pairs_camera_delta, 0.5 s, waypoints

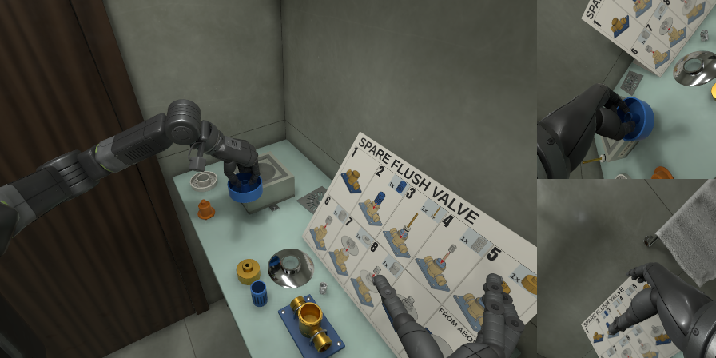R 189 121 359, 15 -61 78, 97 -5 -23, 96, tips 15 -12 123, 21 106 124, 4 106 125, -13 107 122, -28 104 102. L -59 8 792, 4 66 75, -98 17 -9, 6, tips 15 -32 124, 16 -62 125, 7 -45 62, -10 -42 56, -22 -41 51. Base. Camera 636, -7 -78 -62

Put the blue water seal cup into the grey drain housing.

R: position x=+0 y=+0 z=+1 | L: position x=+28 y=-64 z=+106 rotation rx=+0.0 ry=-4.3 rz=-3.9 grip=-6 thumb thumb_x=+2 thumb_y=-17 thumb_z=-5 index index_x=+3 index_y=+16 index_z=-5 middle middle_x=+0 middle_y=+0 middle_z=+0 ring ring_x=+0 ring_y=+0 ring_z=+0 little little_x=+1 little_y=+0 little_z=+0 | base forward=+0 left=+0 turn_left=+0.0
